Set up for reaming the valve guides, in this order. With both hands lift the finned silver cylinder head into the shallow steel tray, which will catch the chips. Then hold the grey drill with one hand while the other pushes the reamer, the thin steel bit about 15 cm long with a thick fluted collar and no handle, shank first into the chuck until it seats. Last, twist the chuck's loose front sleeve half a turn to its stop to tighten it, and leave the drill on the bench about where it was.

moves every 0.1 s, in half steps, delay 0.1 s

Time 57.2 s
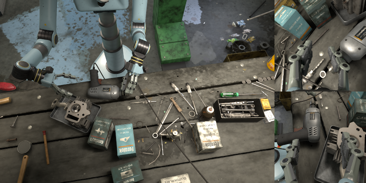C564 R420720364581559495496498400091e376720440 L486728364468557424425534557037e498738475

R561518533504496509500 L535518545542448531500
R560524529505496511500 L529520545542446531500
R557530524503496512500 L525520546542446531500
R553534516502498510500 L520522549542446529500
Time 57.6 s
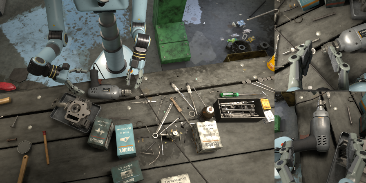C564 R432724370576565499499500400104e386723442 L493732372479571433406503533037e498738475

R545534508502498510500 L513520548541448527500
R537534502504498509500 L509518547537450526500
R528532496504498509500 L505518540532456523500
R521528493502500508500 L502516534529464518500
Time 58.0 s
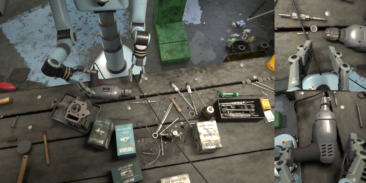C564 R443732372571571503501503400104e398723444 L496737384486586451404477488037e497737474

R514522491 L498512527524472513500
R510518491501500504500 L497508521517480510500
R505510497 L498502511508488506500
hold
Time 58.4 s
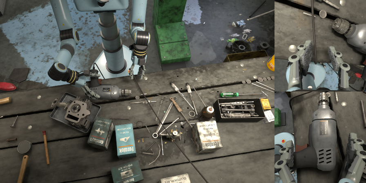C564 R446737370568573504501504400104e400722443 L496739389485591461410471467037e497737473

hold
hold
L501514504509502502488
L502530508515504505500
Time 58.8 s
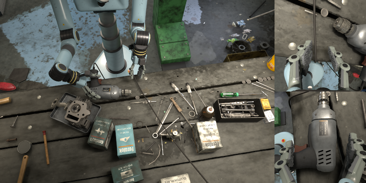C564 R446737370568573504501504400104e401722443 L496739389485591461411471465037e497737473

L502538508513504503500
L501538506511502502500
L499532504
L500524502504500501500
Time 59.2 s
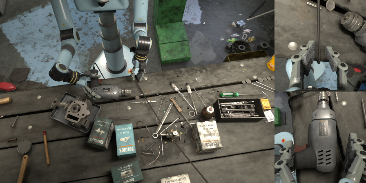C564 R446737370568573504501504400104e401722443 L496747390482594471411472464025e501737473

L500512502
L500502502500500500500
hold
L500500500500500500476
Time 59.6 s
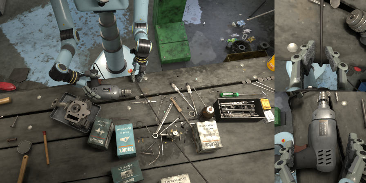C564 R446737370568573504501504400104e401722443 L496750390482594473411473464025e501738474

L500500500
hold
hold
hold
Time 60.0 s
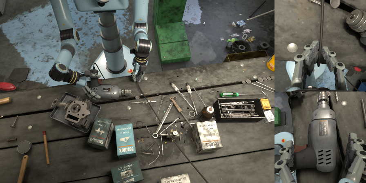C564 R446737370568573504501504400104e401722443 L496750390482594473411473464006e501738474

hold
hold
hold
L501480514493500497500
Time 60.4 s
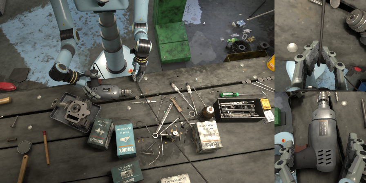C564 R446737370568573504501504400104e401722443 L496750390482594473411473464006e501738474

L505460530485500495500
L517452547480502492500
L531452554482502492500
L549460552483502490500
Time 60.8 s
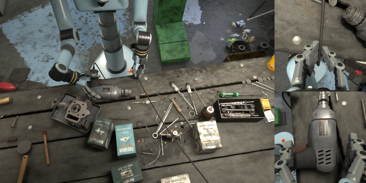C564 R446737370568573504501504400104e401722443 L498744396485592463410472467006e500740480

L564468547486504485500
L573480539493506479500
L577490529498508474500
L579502523501508471500
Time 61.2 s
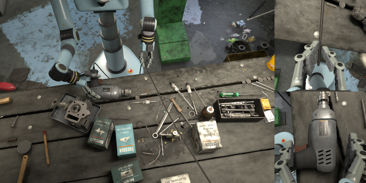C564 R446737370568573504501504400104e401722443 L511737406494589454406479472006e517741490

L580510516504508472500
L582520508504508481500
L578530498502510489500
L565540487501510496500
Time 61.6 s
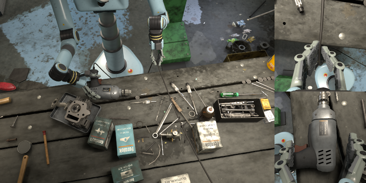C564 R446737370568573504501504400104e401722443 L528739410508589456403498478006e539736496

L546544475500508498500
L525538474498506500500
L510532479
L504518489
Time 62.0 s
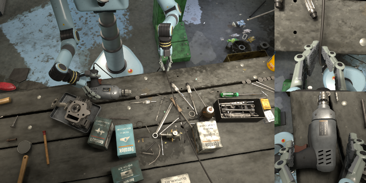C564 R446737370568573504501504400104e401722443 L538748405507590456401500484006e553729501

hold
hold
hold
hold
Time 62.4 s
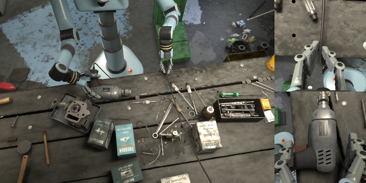C564 R446737370568573504501504400104e401722443 L539750404507589455401500484006e552730501

hold
hold
hold
hold
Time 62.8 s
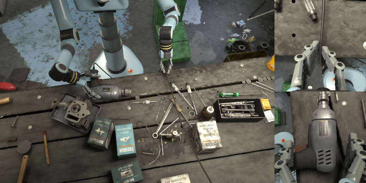C564 R446737370568573504501504400104e401722443 L539750404507589455401500484006e552730501

hold
hold
L498500500500502500518
hold
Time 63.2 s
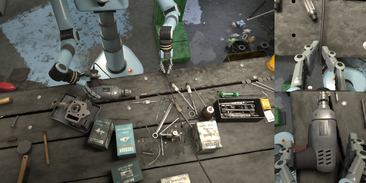C564 R446737370568573504501504400104e401722443 L539750404507589455401500484006e552730501

L500498502
hold
L500494500500498500500
L500470498500494502500
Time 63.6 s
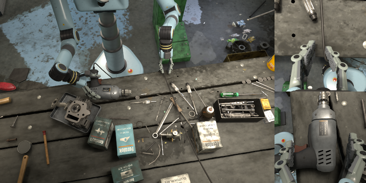C564 R446737370568573504501504400104e401722443 L539750404506589455401500485024e552730501

L498444492501486504500
L495434468501466514500
L488442439502444524500
R500500498 L480468414502436526500
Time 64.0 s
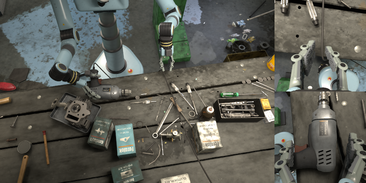C564 R447737370568573504501504400104e401722443 L538740401508590457404495472024e551729492

L471492402504440526507
L465506401507442523500
L459512405511442520500
L452514409513442520500
